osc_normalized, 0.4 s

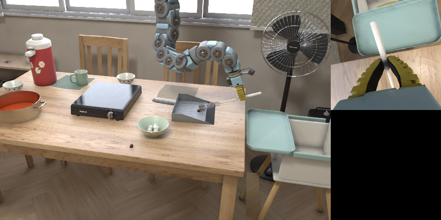R 305 445 102, -1 39 -92, 100 4 1, 10. Base. Camera 1860 351 819, -87 -18 -46, -20 98 0

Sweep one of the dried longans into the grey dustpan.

[0.006, -0.098, 0.025, 0.000, 0.000, 0.000, 0.92, 0.000, 0.000, 0.000]
